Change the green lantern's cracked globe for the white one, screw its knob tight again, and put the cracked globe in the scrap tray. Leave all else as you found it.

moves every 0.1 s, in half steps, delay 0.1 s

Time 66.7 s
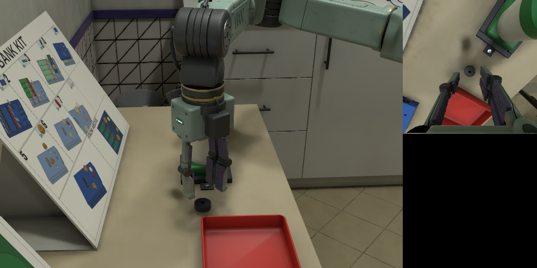C526 R504607416500600500580500560043e537551500

R500506500
R500504500
hold
hold
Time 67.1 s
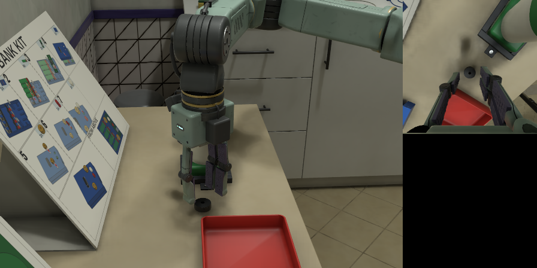C526 R504608416500600500579500561043e537551500

hold
R500512500
R500526500
R500530500
R500524500
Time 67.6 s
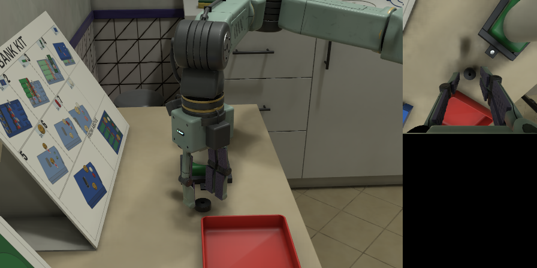C526 R504611416500600500579500561043e536554500

R500514500
R500506500
hold
R500500500500500500474
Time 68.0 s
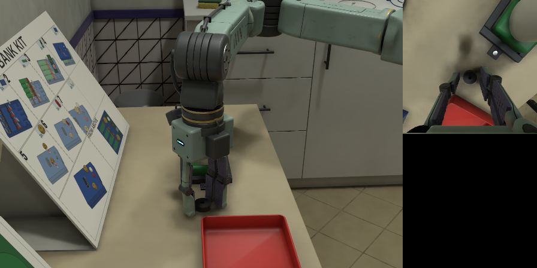C526 R504614416500600500579500561043e536555500

hold
hold
hold
hold
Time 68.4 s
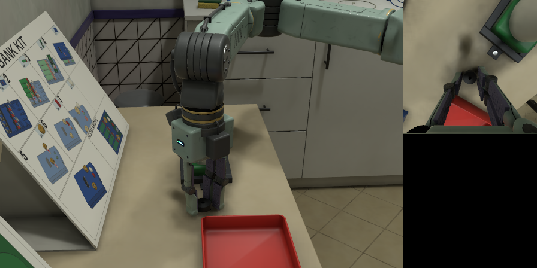C526 R504614416500600500579500561026e536555500

hold
hold
hold
hold
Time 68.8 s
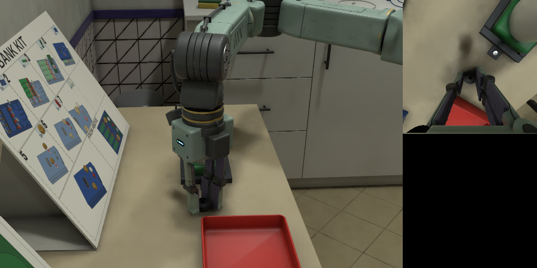C526 R504614416500600500579500561025e536555500

hold
R500488500
R500474500500496500500e502482501
R501460503500486500500e503476502
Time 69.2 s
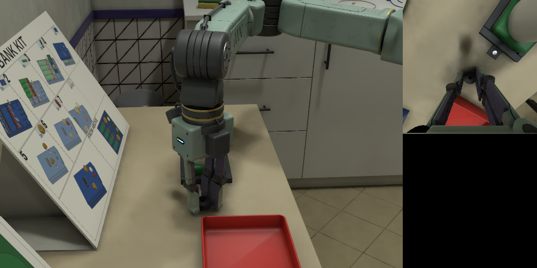C526 R504611416500600500579500562025e537553500

R500454507501474498500e503476499
R501454510501466498500e505478503
R500458512500462500500
R501462513500462500500
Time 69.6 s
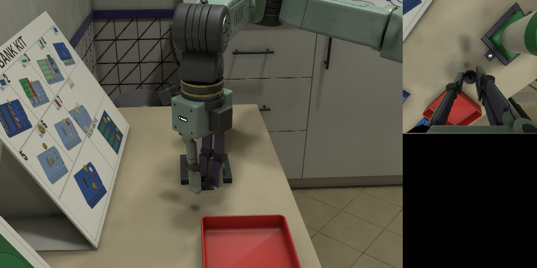C526 R504602418500600500563500578025e538549501

R501464517500462500500
R501464520500460500500
R502466523500460500500
R501468524501462498500e512490515
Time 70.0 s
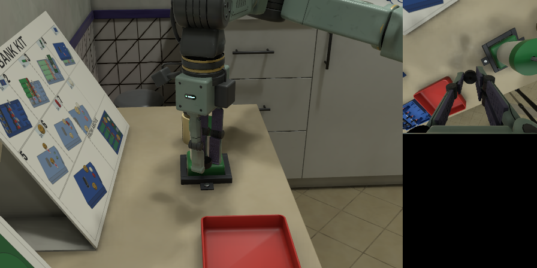C526 R504594422500600500538500592025e540548504

R502470527501462498500e515484517
R500472529500462500500e521466519
R501472532500460500500e525466523
R501474532500462500500e522480521
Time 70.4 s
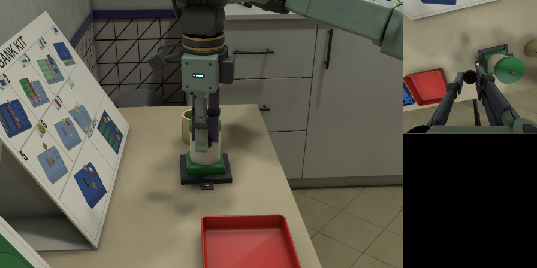C526 R505588428500600500511500599025e544542508

R503476533500462500500e519492519
R502478534500460500500e526476522
R501478536500460500500e527472520
R502480537501462498500e523486520
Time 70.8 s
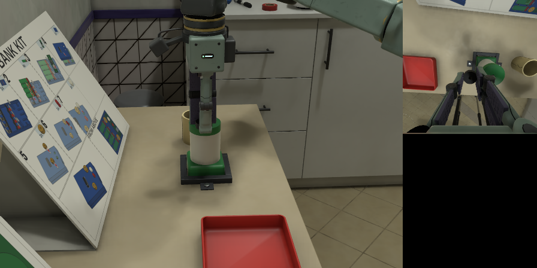C526 R505583435500600500483500598025e549538512

R502484537501462498500e519504522
R501488539500462500500e518512521
R503492540500464500500e519512522
R502498534500472500500
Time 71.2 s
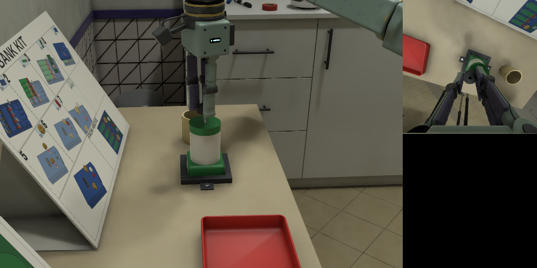C526 R505581443500600500457500590025e553540517

R500506529500480500500
R501512517
R500510507
R500508500
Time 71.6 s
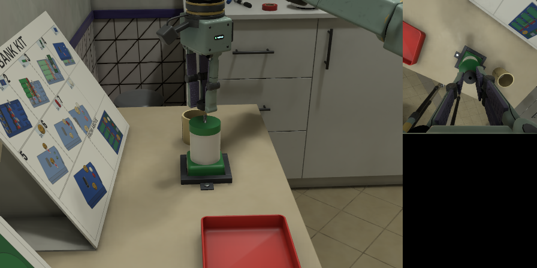C526 R506582447500600500449500586025e555542520

hold
R500502500
hold
R500500500500498500500
hold
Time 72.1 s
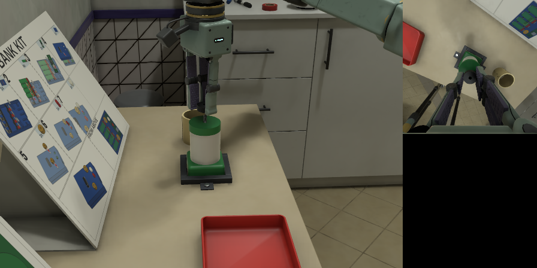C526 R506583447500600500449500586025e555543520

hold
R500506500
R502512501
R502516501
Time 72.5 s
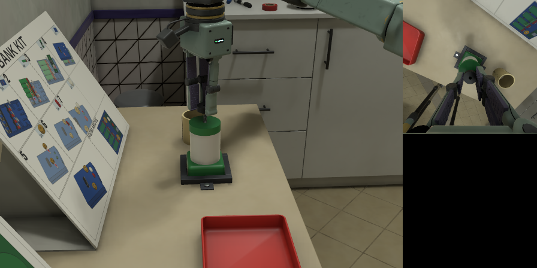C526 R506584447500600500448500586025e555544520

R500516500
R500514500
R500510500
hold
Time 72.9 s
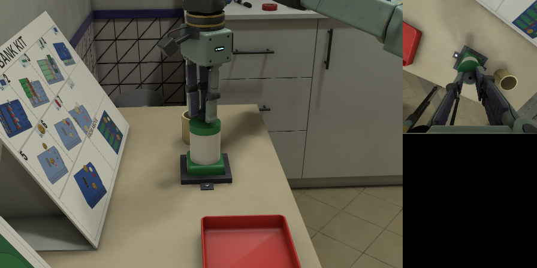C526 R506587447500600500448500586025e555545520

R500502500
hold
hold
R498502499500544500500e502482497
R498502499500588500500
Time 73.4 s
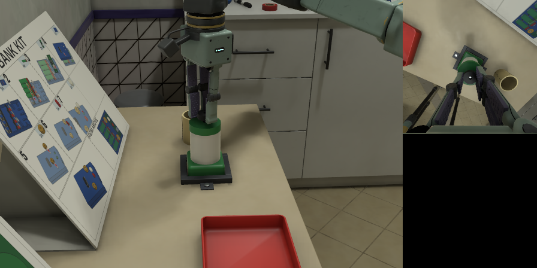C526 R506587447500600500459500591025e556544520

R500502500500608500500e510468499
R500502500500610500500
R500502500501608498500e509464497
R500502500501608498500
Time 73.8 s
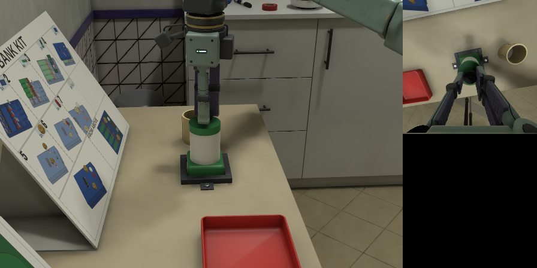C526 R506587447500600500544500590025e557538520

R500502500500610500500e512462496
R500502500500608500500
R500502500500610500500e512464493
R500502500500608500500e504488498
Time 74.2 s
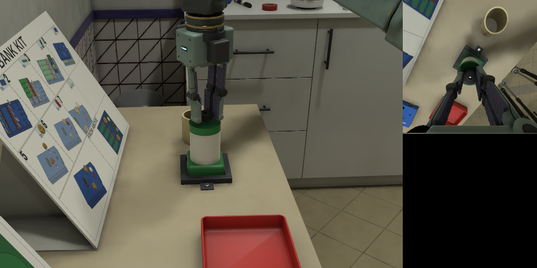C526 R505587447500600500591500541025e560530519

R500502500500610500500
R499502502500610500500e497506501
R499502502500608500500e497508501
R500502500500608500500
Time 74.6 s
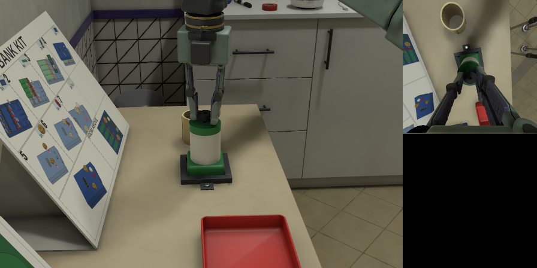C526 R505587447500600500593500464025e560531519

R500502500500608500500e500500500
R500502500500608500500
R500502500500610500500e499506502
R500502500500610500500e499506502
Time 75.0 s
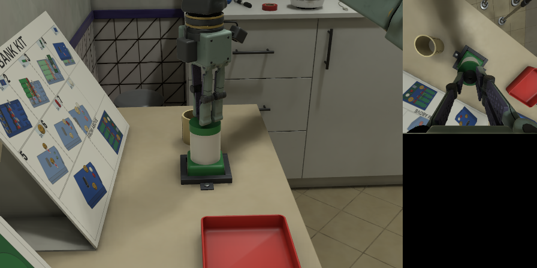C526 R505587447500600500540500408025e560530519

R500502500500608500500
R500502500500610500500e499504502
R500502500500610500500
R500502500500610500500e499504502
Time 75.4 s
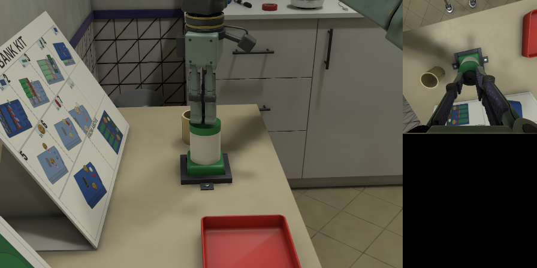C526 R506587447500600500454500411025e560530519

R500502500500610500500e500500500
R500502500500610500500e502498501
R501502498500608500500e499506502
R501502498500610500500
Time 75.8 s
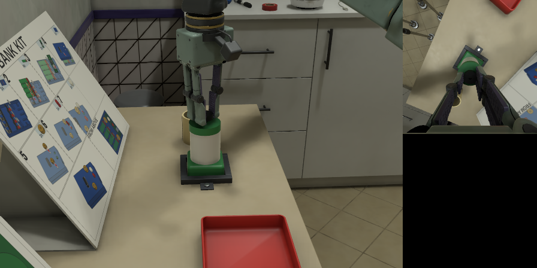C526 R506587447500600500408500461025e560530519

R500502500500608500500
R500502500500602500510
R500502500500568500500
R500502500500530500500
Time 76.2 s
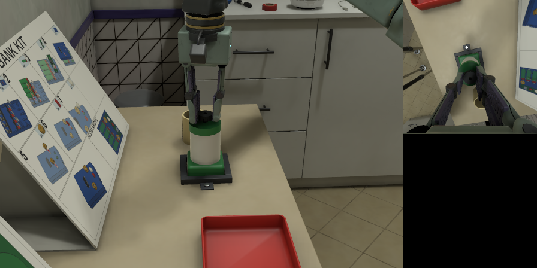C526 R506588447500600500404500529034e562526518

hold
R500500500500490500500
R500500500500452500500e496510502
R500500500500414500500
